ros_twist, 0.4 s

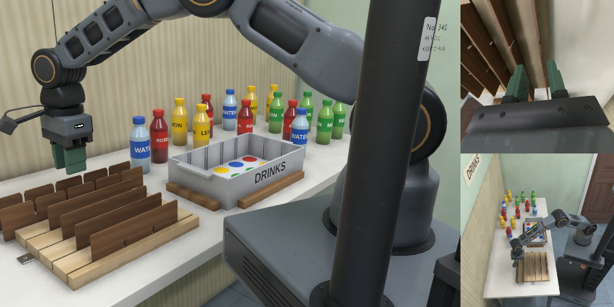R 496 373 101, -1 0 -100, 93 38 -1, 32. Base. Camera -290 445 388, 83 -45 -33, -47 -88 4

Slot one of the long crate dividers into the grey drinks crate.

twist: {linear: {x: 0.002, y: 0.013, z: -0.008}, angular: {x: 0.01, y: -0.01, z: -0.02}}
gripper: {position: 0.032}
cmd_vel: {linear: {x: 0.000, y: 0.000}, angular: {z: 0.000}}
